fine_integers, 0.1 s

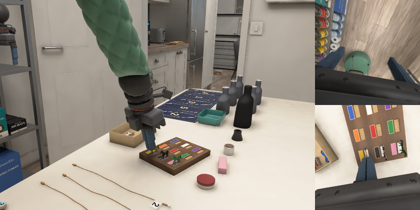R 468 -851 50, 24 -10 -97, -41 -91 0, 1. L 730 -37 210, 0 0 -100, 0 -100 0, 110. Camera -209 -1116 393, 90 33 -29, 34 -94 1
46793,-85101,4990,29952,-6515,3940,83,73000,-3655,20967,-31394,-3,29,11000

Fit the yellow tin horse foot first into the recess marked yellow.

46765,-85163,4876,29894,-6491,3989,2383,73002,-3676,20972,-31403,-1,14,11000
